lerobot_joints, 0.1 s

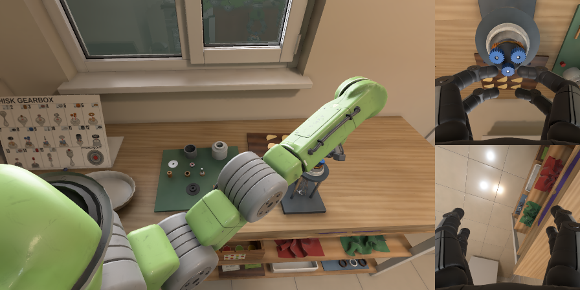R joints 30 1 97 20 109 160 29, 473 -426 185, 0 0 -100, 64 77 0, 126, tips 18 -74 147, 18 74 147, -18 74 147, -18 -74 147. L joints -26 39 63 7 32 -125 4, 645 -22 208, 23 12 -97, -46 89 0, 25, tips 19 20 131, 18 -20 131, -18 -20 130, -18 20 131. Torso joints 695. Base. Head 28 46. Camera 106 36 703, 61 33 -72, 47 -88 0
{"right_j1.pos": 30.2, "right_j2.pos": 0.5, "right_j3.pos": 96.9, "right_j4.pos": 19.9, "right_j5.pos": 109.1, "right_j6.pos": 160.4, "right_j7.pos": 28.7, "right_grip.pos": 100, "right_thumb_x.pos": 18.4, "right_thumb_y.pos": -73.8, "right_thumb_z.pos": 146.7, "right_index_x.pos": 18.4, "right_index_y.pos": 73.7, "right_index_z.pos": 146.7, "right_middle_x.pos": -18.4, "right_middle_y.pos": 73.7, "right_middle_z.pos": 146.7, "right_ring_x.pos": -18.4, "right_ring_y.pos": -73.7, "right_ring_z.pos": 146.7, "left_j1.pos": -26.2, "left_j2.pos": 39.3, "left_j3.pos": 63.4, "left_j4.pos": 7.3, "left_j5.pos": 31.8, "left_j6.pos": -125.4, "left_j7.pos": 4.3, "left_grip.pos": 19, "left_thumb_x.pos": 18.8, "left_thumb_y.pos": 20.2, "left_thumb_z.pos": 130.9, "left_index_x.pos": 18.4, "left_index_y.pos": -20.3, "left_index_z.pos": 130.6, "left_middle_x.pos": -18.4, "left_middle_y.pos": -19.8, "left_middle_z.pos": 130.5, "left_ring_x.pos": -18.4, "left_ring_y.pos": 19.6, "left_ring_z.pos": 130.5, "t1.pos": 694.7, "forward.pos": 0.0, "left.pos": 0.0, "turn_left.pos": 0.0, "pan.pos": 28.0, "tilt.pos": 45.8}

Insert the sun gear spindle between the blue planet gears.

{"right_j1.pos": 30.2, "right_j2.pos": 0.5, "right_j3.pos": 97.0, "right_j4.pos": 19.9, "right_j5.pos": 109.1, "right_j6.pos": 160.4, "right_j7.pos": 28.7, "right_grip.pos": 100, "right_thumb_x.pos": 18.4, "right_thumb_y.pos": -73.8, "right_thumb_z.pos": 146.7, "right_index_x.pos": 18.4, "right_index_y.pos": 73.6, "right_index_z.pos": 146.7, "right_middle_x.pos": -18.4, "right_middle_y.pos": 73.6, "right_middle_z.pos": 146.7, "right_ring_x.pos": -18.4, "right_ring_y.pos": -73.6, "right_ring_z.pos": 146.7, "left_j1.pos": -26.2, "left_j2.pos": 40.7, "left_j3.pos": 64.4, "left_j4.pos": 6.1, "left_j5.pos": 32.9, "left_j6.pos": -127.3, "left_j7.pos": 4.6, "left_grip.pos": 19, "left_thumb_x.pos": 18.8, "left_thumb_y.pos": 20.1, "left_thumb_z.pos": 130.4, "left_index_x.pos": 18.4, "left_index_y.pos": -20.7, "left_index_z.pos": 130.3, "left_middle_x.pos": -18.4, "left_middle_y.pos": -19.2, "left_middle_z.pos": 130.3, "left_ring_x.pos": -18.4, "left_ring_y.pos": 19.7, "left_ring_z.pos": 130.4, "t1.pos": 694.7, "forward.pos": 0.0, "left.pos": 0.0, "turn_left.pos": 0.0, "pan.pos": 28.0, "tilt.pos": 45.8}
